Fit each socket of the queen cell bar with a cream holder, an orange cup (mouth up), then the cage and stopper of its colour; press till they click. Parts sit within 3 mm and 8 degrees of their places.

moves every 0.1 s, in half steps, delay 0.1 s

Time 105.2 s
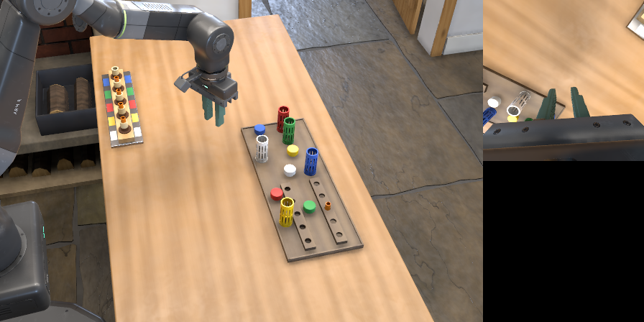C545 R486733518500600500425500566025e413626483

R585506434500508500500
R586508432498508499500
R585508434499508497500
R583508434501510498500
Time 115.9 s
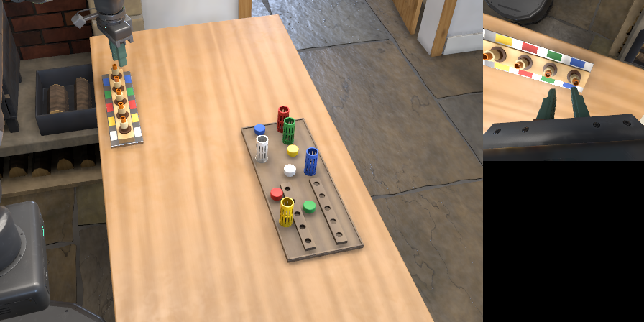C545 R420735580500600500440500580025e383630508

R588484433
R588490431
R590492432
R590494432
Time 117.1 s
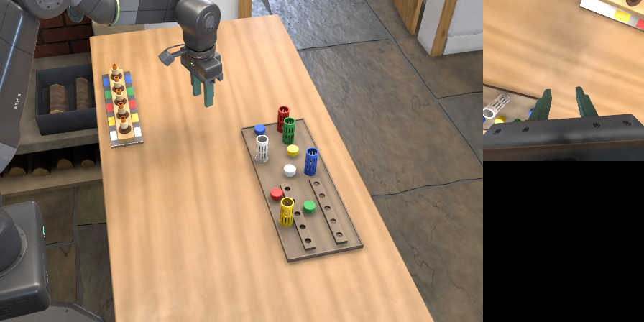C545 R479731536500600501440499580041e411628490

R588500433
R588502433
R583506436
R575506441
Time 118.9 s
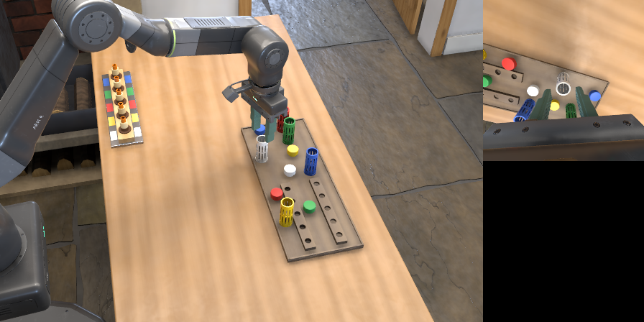C545 R512734510500600500440500580041e432639482

R499564497
R498554499
R498522499
R496506499
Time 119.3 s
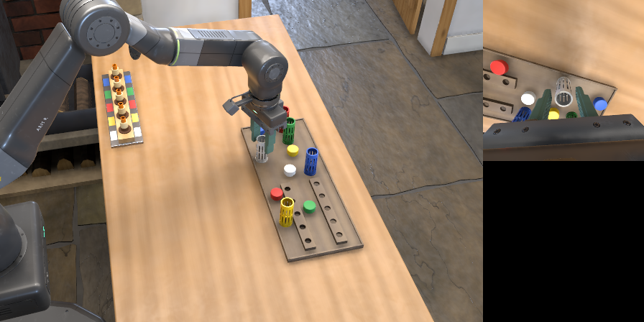C545 R512744510500600500440500580041e434642484

hold
hold
R499498497500500500460
hold
hold
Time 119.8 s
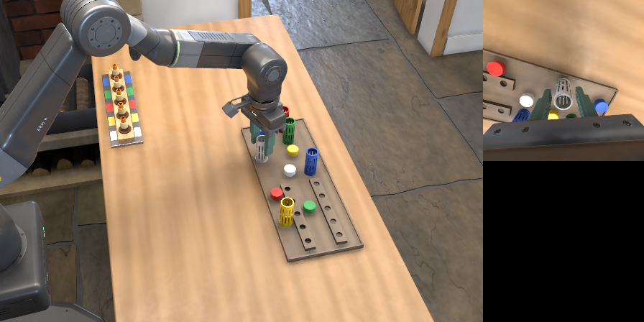C545 R512745510500600500440500580041e435642484

hold
hold
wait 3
R494480500
R484462503
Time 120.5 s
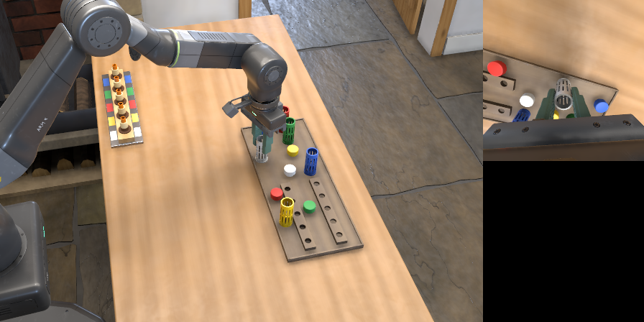C545 R512744510500600500440500580026e435642484

R455456509
R424462514
R404468520
R394474524
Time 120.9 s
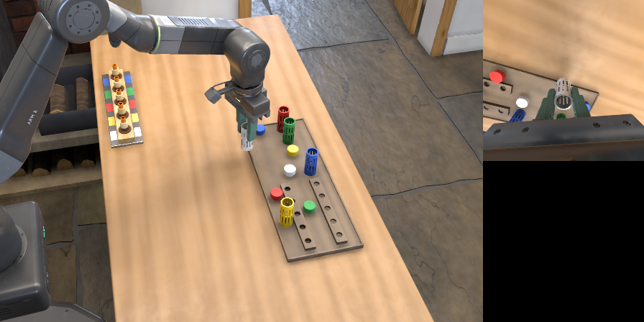C545 R500736513500600500440500580026e426634483

R392480525
R392482525
R392484523
R390486523
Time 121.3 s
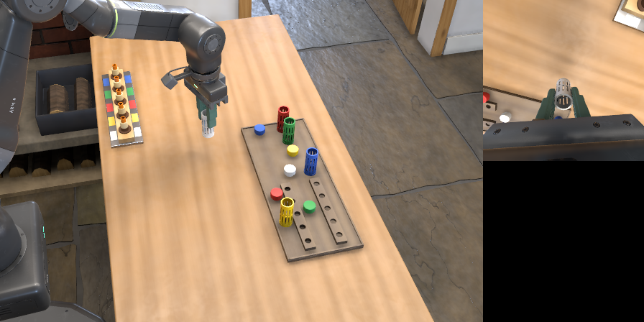C545 R477732519501600500440500580026e410624482

R390488524
R390488524
R390488523
R390490523
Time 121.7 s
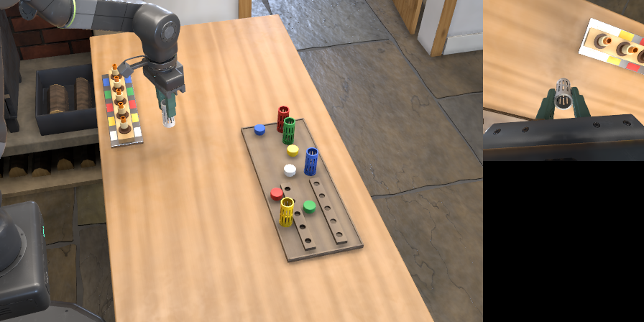C545 R453729525501600500440500580026e395617479

R397494522
R408496520
R428500515
R449506509
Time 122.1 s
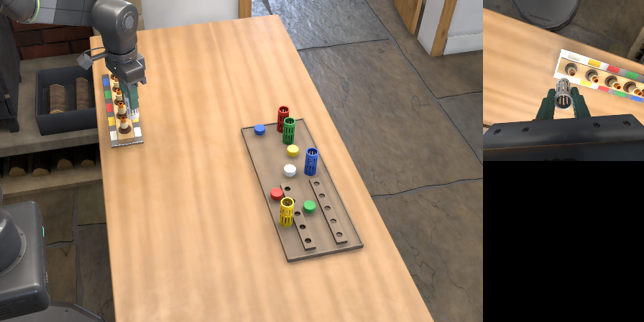C545 R432728530501600500440500580026e384613476

R474506504
hold
hold
hold
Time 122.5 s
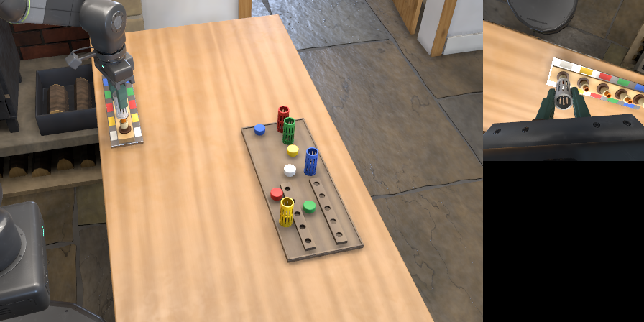C545 R427729532500600500440500580026e381612476

hold
R499498497
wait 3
R501514496
R501528496
R501530498
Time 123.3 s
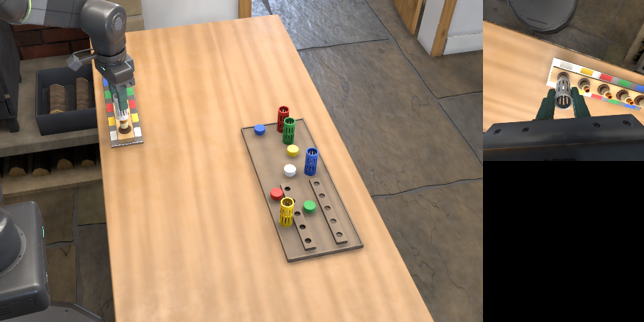C545 R427732531500600500440500580026e381612477

R500524500
R499520497
R499516497
R499514497
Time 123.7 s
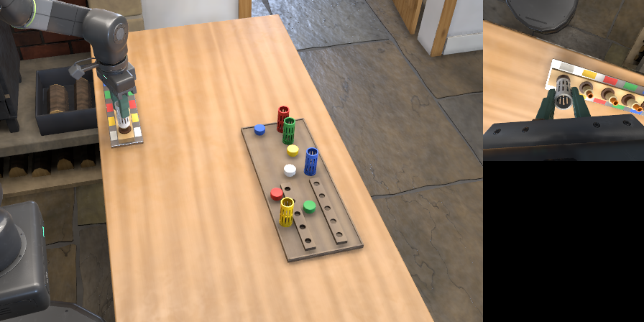C545 R427737531500600500440500580026e383614480

R501512498
R501512498
R499510497
R499512497
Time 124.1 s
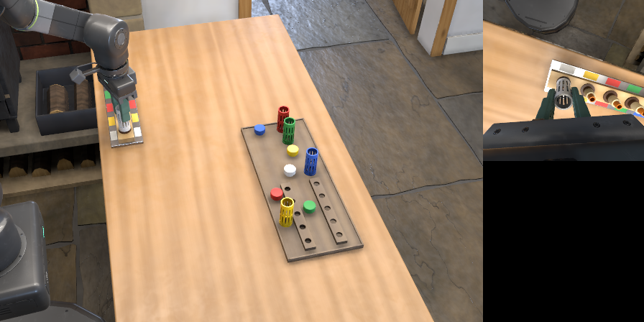C545 R427740531500600500440500580026e384615482

R501514498
R501522498
R501528498
hold
